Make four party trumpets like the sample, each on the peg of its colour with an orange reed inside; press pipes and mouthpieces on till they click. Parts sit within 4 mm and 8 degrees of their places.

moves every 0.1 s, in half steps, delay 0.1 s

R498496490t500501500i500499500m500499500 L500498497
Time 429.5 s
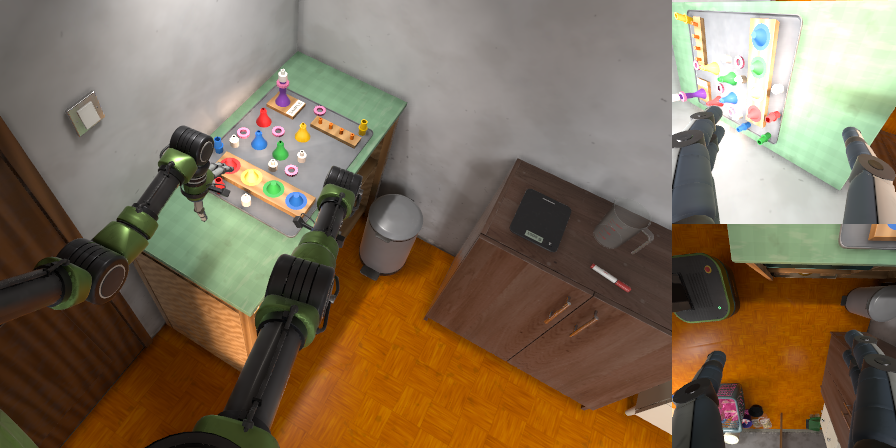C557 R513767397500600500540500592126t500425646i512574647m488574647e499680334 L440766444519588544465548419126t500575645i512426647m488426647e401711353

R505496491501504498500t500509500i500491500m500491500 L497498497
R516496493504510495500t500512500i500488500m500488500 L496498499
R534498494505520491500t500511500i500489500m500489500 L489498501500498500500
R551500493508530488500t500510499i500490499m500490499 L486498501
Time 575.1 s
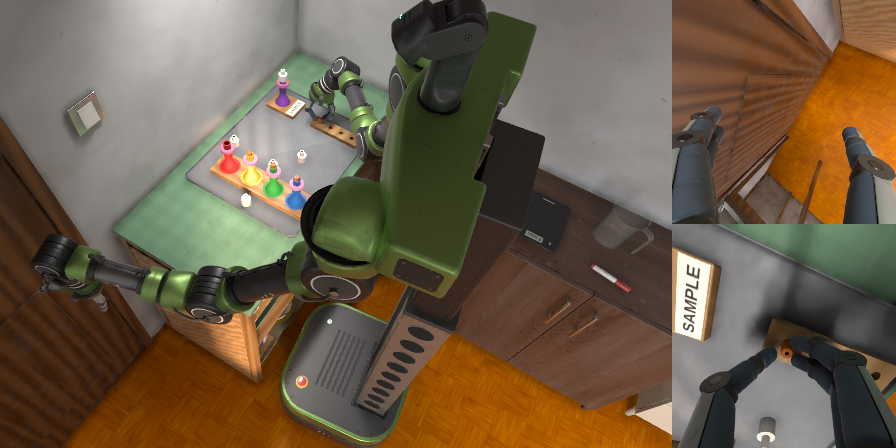C557 R511818571500600500600500494013t500485645i512515646m488514647e550755486 L359793376453588509586548483126t500575645i512426647m488426647e456740357

R501496498t500505500i500496500m500495500
R501492498t500505500i500495500m500495500
R501478498t500500501i500495500m500495500
R497462495t500499500i500501500m500494500
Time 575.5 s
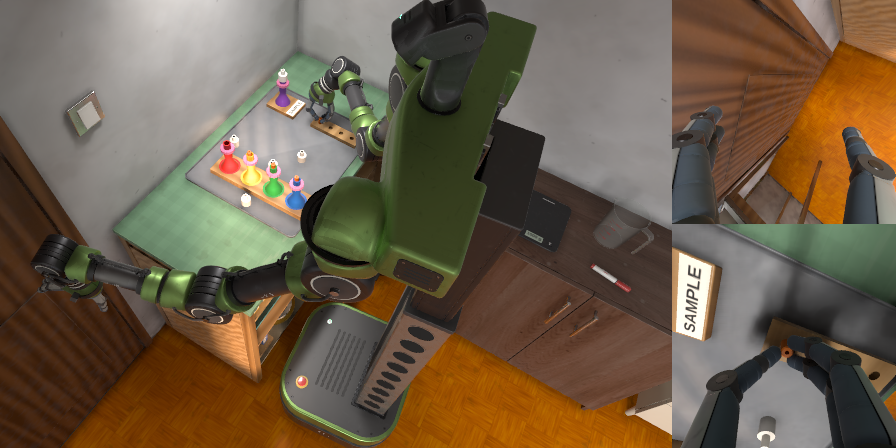C557 R511817571500600500600500494005t500489646i512512647m488509647e550755486 L359793376453588509586548483126t500575645i512426647m488426647e456740357

R481450482t500504498i500498499m500498499
R460446466t500507497i500497498
R436444446
R418444433m500499499
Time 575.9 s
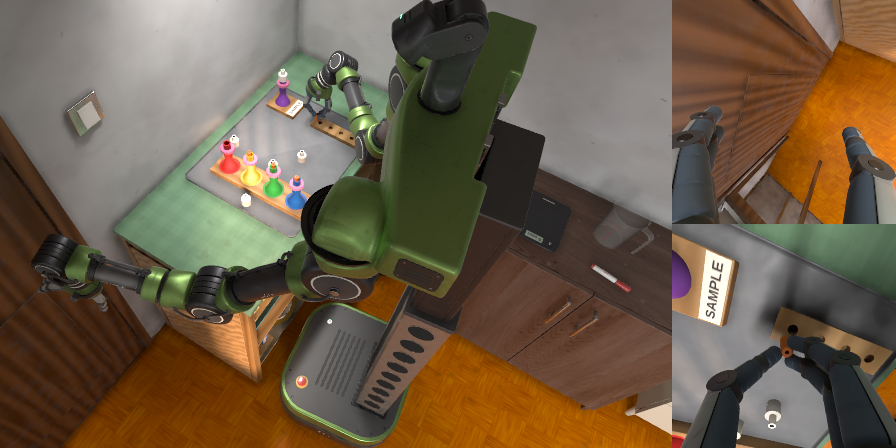C557 R507810568500600501600500494003t500490645i512512647m488508647e549756484 L359793376453588509586548483126t500575645i512426647m488426647e456740357

R407444421t500504499i500495499m500498499
R403446420t500503499
R401450419
R401452419
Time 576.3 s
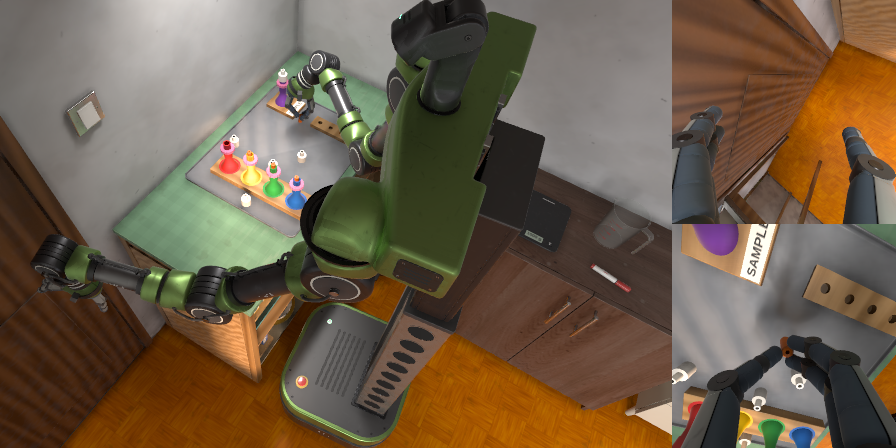C557 R491800555500600501600500494003t500490645i512512647m488508647e546758477 L359793376453588509586548483126t500575645i512426647m488426647e456740357

R400454417t500504499i500495498
R400456417
R400458417
R400458417
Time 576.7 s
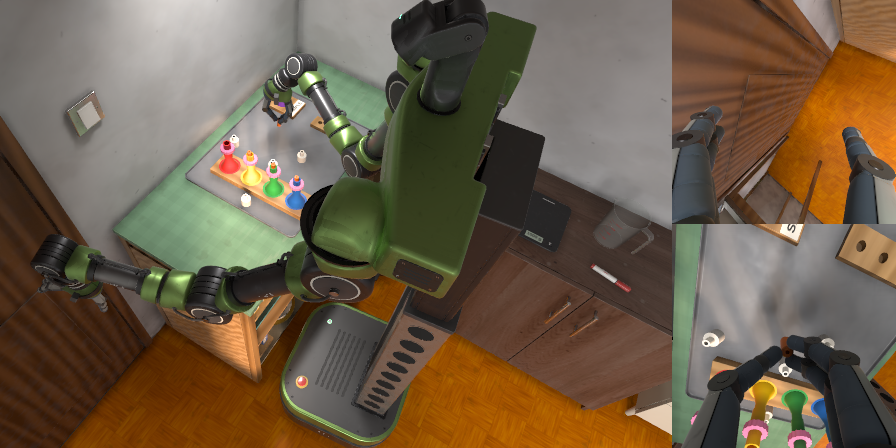C557 R473793541501600501600500494003t500490646i512512647m488508647e541758473 L359793376453588509586548483126t500575645i512426647m488426647e456740357

R400458417
R400460417
R398464416
R400466417
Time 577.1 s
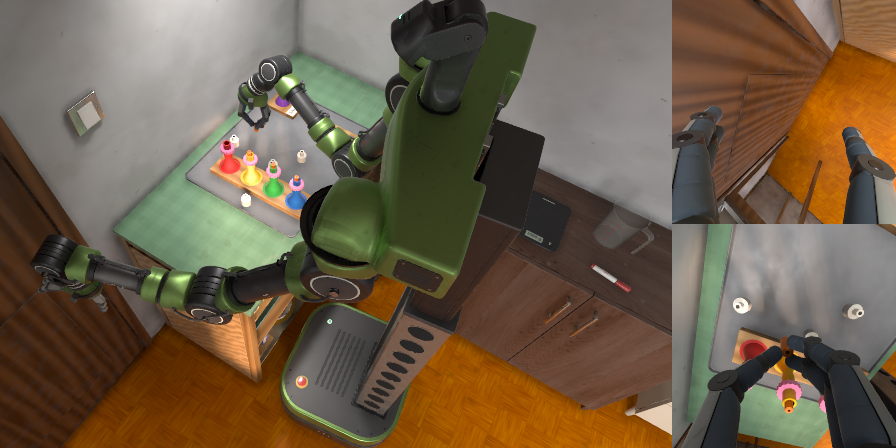C557 R456786527501600501600499494003t500490646i512512647m488508647e535757471 L359793376453588509586548483126t500575645i512426647m488426647e456740357

R408474422
R419480431
R442496451
R463506469
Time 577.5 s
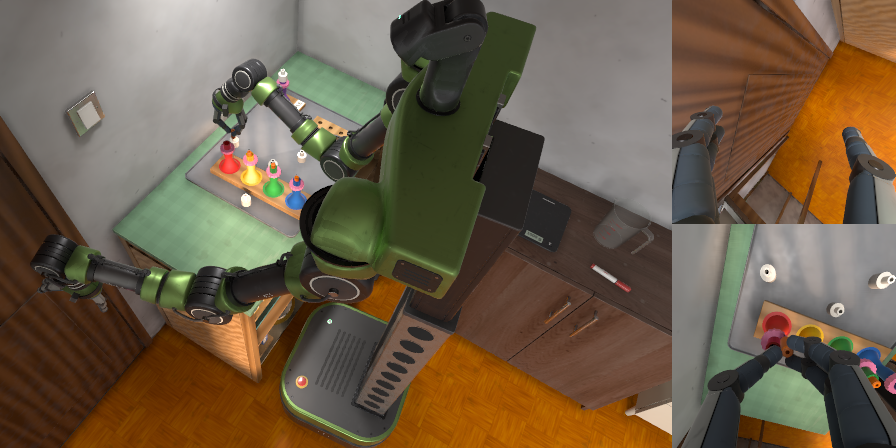C557 R440782514501600500600499494003t500490646i512512647m488508647e527755469 L359793375453588509586548483126t500575645i512426647m488426647e456740357

R485512484
R495506493
hold
hold
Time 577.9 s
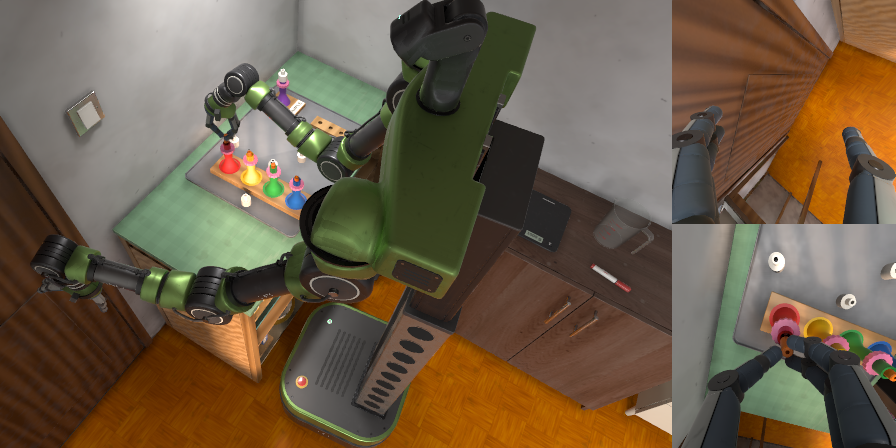C557 R436783512500600500600500494003t500490646i512512647m488508647e524754468 L359793375453588509586548483126t500575645i512426647m488426647e456740357

hold
hold
hold
R504500501
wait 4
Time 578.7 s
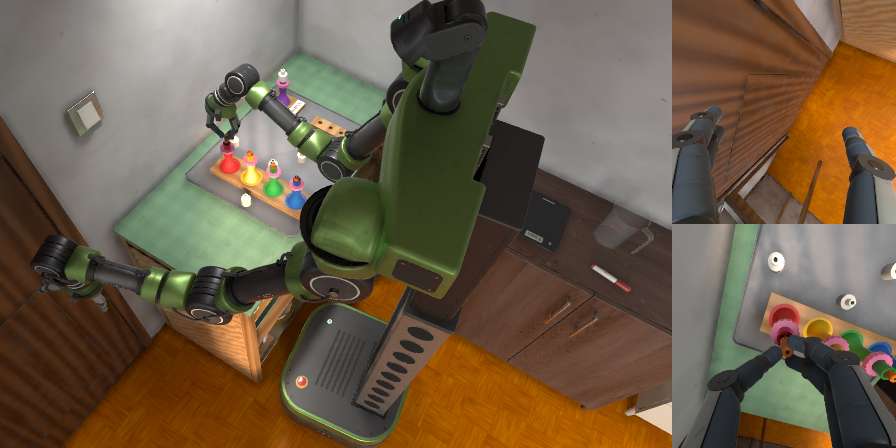C557 R436784512500600500600500494003t500490646i512512647m488508647e525755468 L359793375453588509586548483126t500575645i512426647m488426647e456740357

R500500500
R502504501
R502506501
R503508500
R501510498
R501512498i500494497
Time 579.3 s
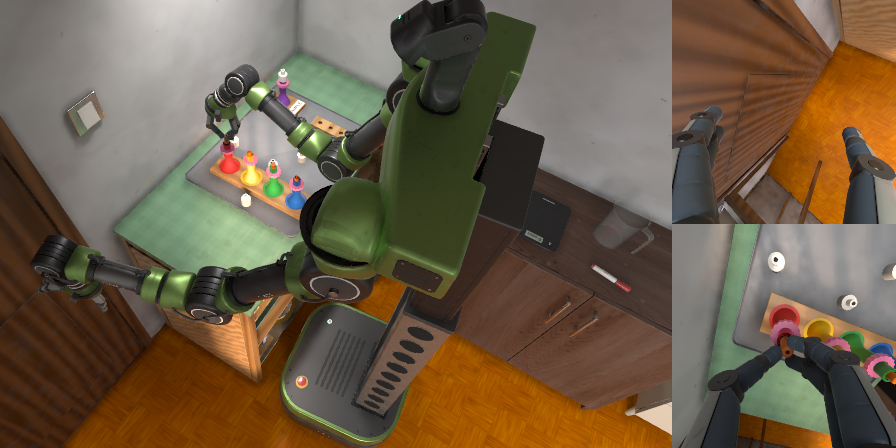C557 R436785512500600500600500494003t500490646i512512647m488508647e525755468 L359793375453588509586548483126t500575645i512426647m488426647e456740357

R501514498
R501512498
R501512498i500495498m500499500
R501512498
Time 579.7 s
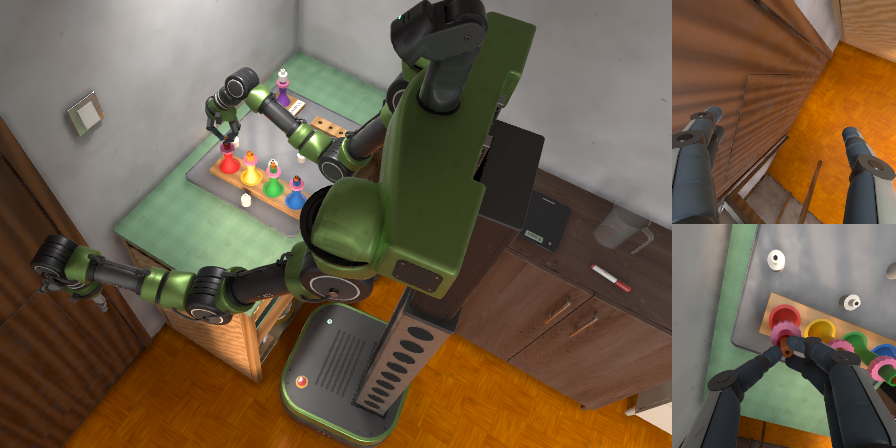C557 R436787512500600500600500494003t500490646i512511647m488508647e525755468 L359793375453588509586548483126t500575645i512426647m488426647e456740357

R501514498
R501510498
hold
hold
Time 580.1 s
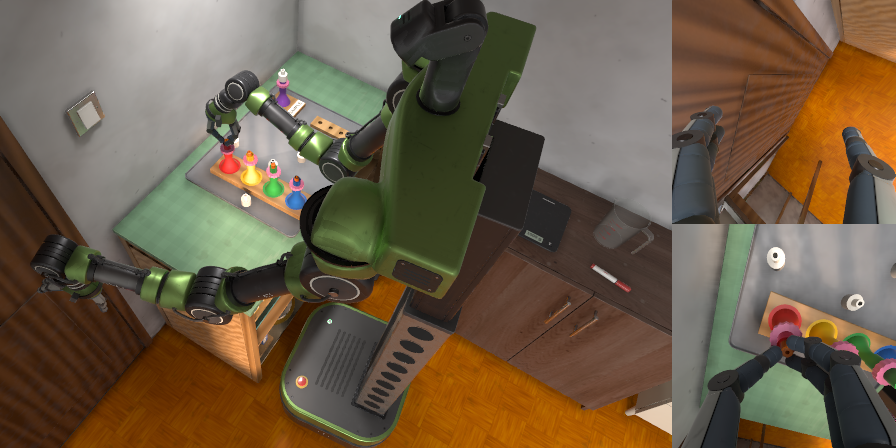C557 R436790512500600500600500494003t500490646i512511647m488508647e526755467 L359793375453588509586548483126t500575645i512426647m488426647e456740357

hold
R503500500t500503499i500497499
R502502501t500501500i500499500m500499500
Rt500499500i500501500m500501500
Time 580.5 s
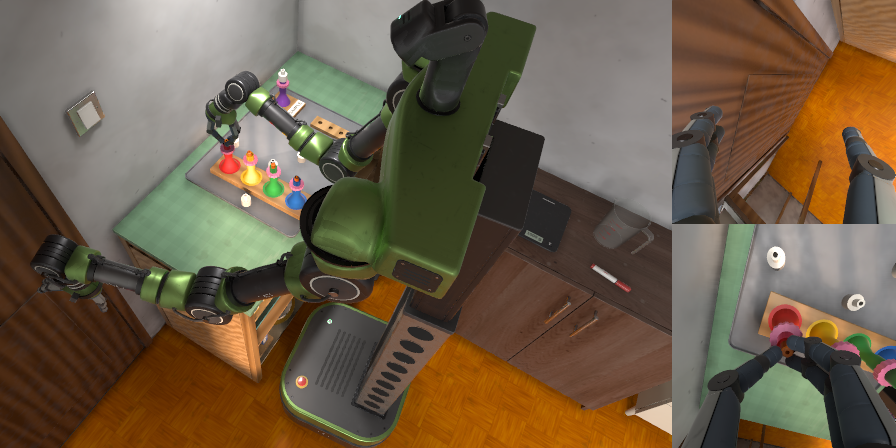C557 R436790512500600500600500494003t500490646i512512647m488508647e526755467 L359793375453588509586548483126t500575645i512426647m488426647e456740357

R501500498t500497500i500502500m500503500
R501496498t500496500i500504500m500504500
R503490500t500495500i500505500m500506500
R507476501t500488500i500513500m500515500
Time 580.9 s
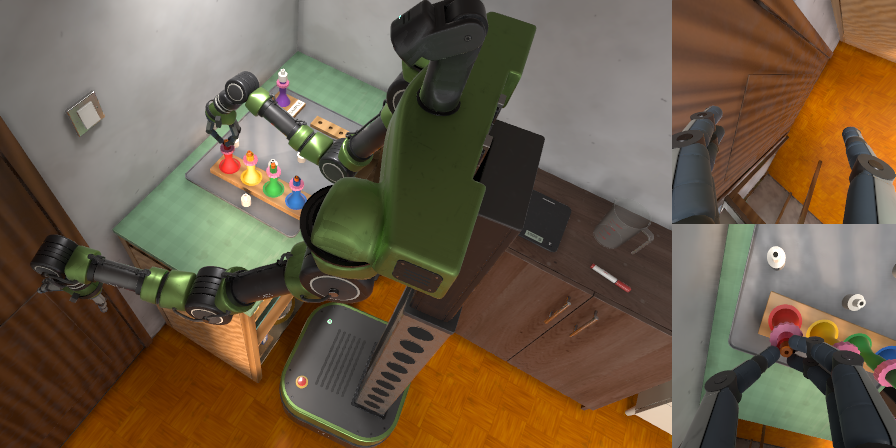C557 R436790512500600500600500494009t500486646i512514647m488511647e526755467 L359793375453588509586548483126t500575645i512426647m488426647e456740357

R517462501i500509500m500512500
R543460505i500505500
R569468509
R593490514
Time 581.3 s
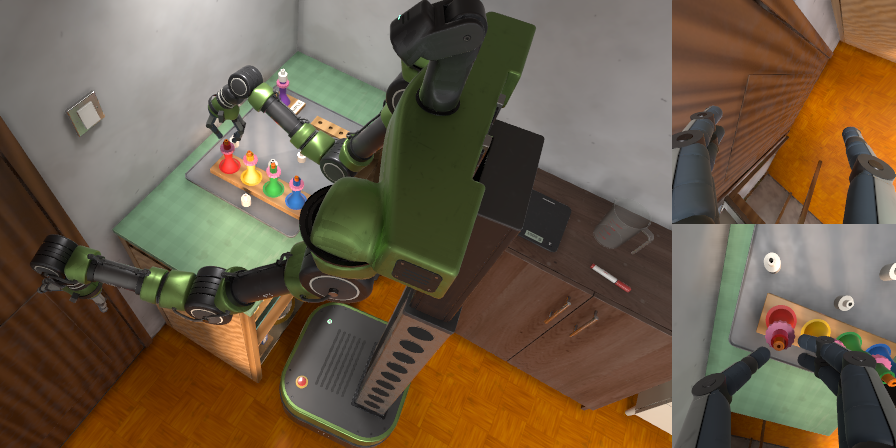C557 R440784512500600501600500494030t500476646i512524647m488523647e527755468 L359793375453588509586548483126t500575645i512426647m488426647e456740357

R609514517
R613542515498502499500
R609562514
R595580512
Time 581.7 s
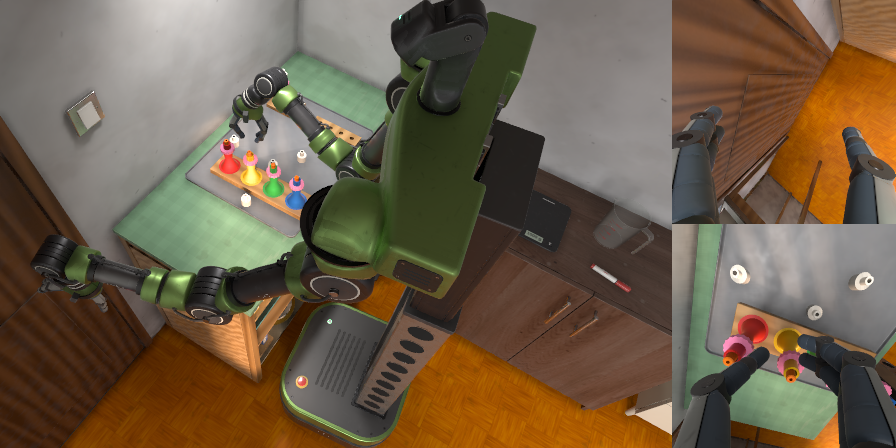C557 R458787515500600500600500494031t500475646i512523647m488523647e538760464 L359793375453588509586548483126t500575645i512426647m488426647e456740357

R577592511500500500500
R557594507
R539588504
R520570501
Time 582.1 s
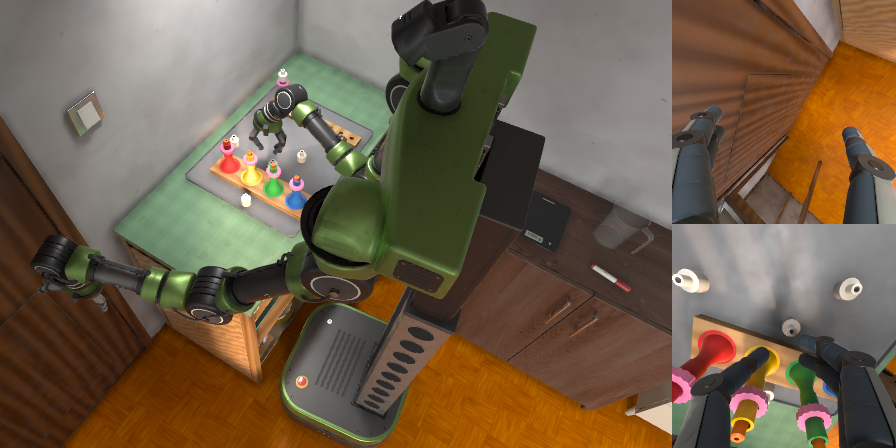C557 R470803517500600500600500494031t500475646i512523647m488523647e549763457 L359793375453588509586548483126t500575645i512426647m488426647e456740357

R510552501
R506530500
hold
hold
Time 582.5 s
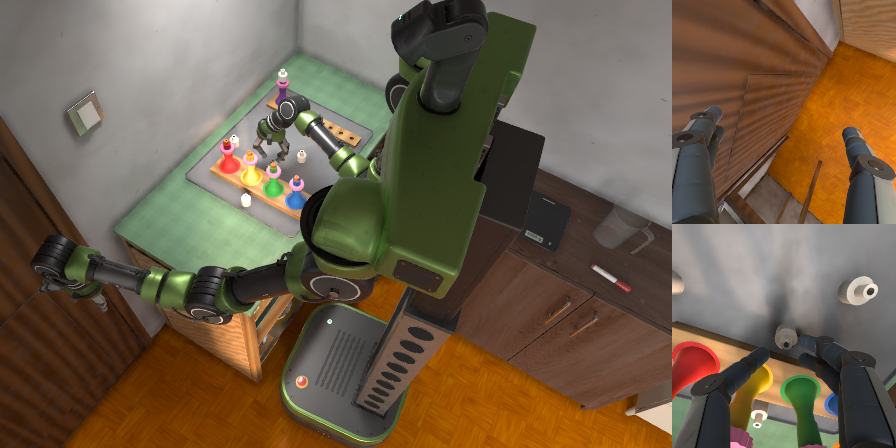C557 R472812517500600500600500494031t500475646i512523647m488523647e551763455 L359793376453588509586548483126t500575645i512426647m488426647e455740357

R501500498
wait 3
R502514501t500505500i500495500m500495500
R502526501t500506500m500494500
R502532501t500506500i500494500m500494500
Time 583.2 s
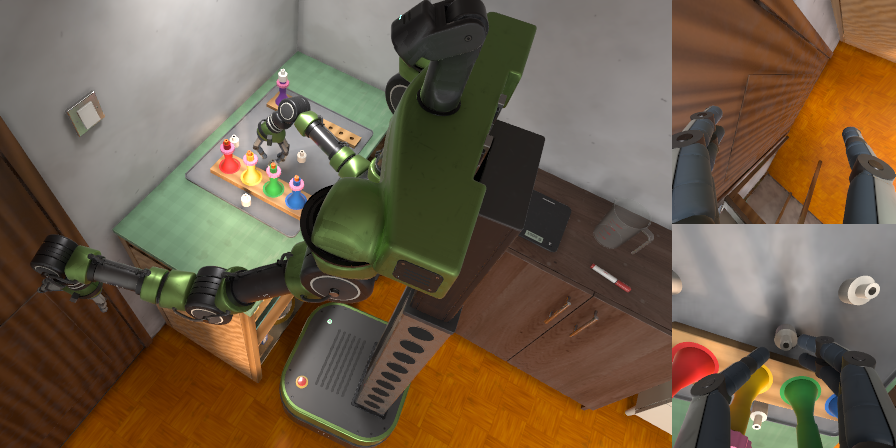C557 R472812517500600500600500494030t500476646i512522647m488523647e551763455 L359793375453588509586548483126t500575645i512426647m488426647e456740357

R500524500t500506500i500494500m500494500
R500514500t500506500i500494500m500494500
Rt500506500i500494500m500494500
Rt500506500i500494500m500494500
